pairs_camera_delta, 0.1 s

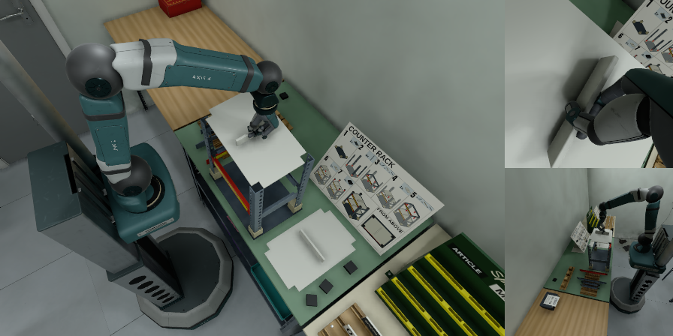R -1 -90 882, -55 62 56, 75 7 66, 0, tips 43 56 112, 20 38 112, 5 40 64. Base. Camera 1908, 0 -54 -84

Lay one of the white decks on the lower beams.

position x=+0 y=+14 z=+22 rotation rx=-0.1 ry=+0.6 rz=+0.7 thumb thumb_x=-16 thumb_y=+4 thumb_z=+1 index index_x=-1 index_y=-3 index_z=-3 middle middle_x=+0 middle_y=+0 middle_z=+0
